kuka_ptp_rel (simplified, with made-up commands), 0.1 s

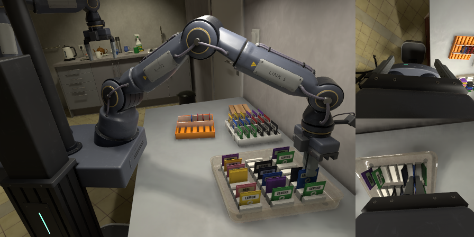R joints 112 43 13 56 -5 62 -25, -88 -759 86, 0 0 -100, -98 -22 0, 5. L joints -42 23 1 83 -15 88 46, 377 -2 381, 0 0 -100, 0 -100 0, 110. Torso joints 565. Base. Camera -605 -508 500, 89 17 -41, 13 -99 -11

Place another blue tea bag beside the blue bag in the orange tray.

R: PTP_REL {A1 0.05, A2 -2.60, A3 -0.19, A4 0.93, A5 0.57, A6 1.56, A7 1.01}
R: GRIP(5.8)
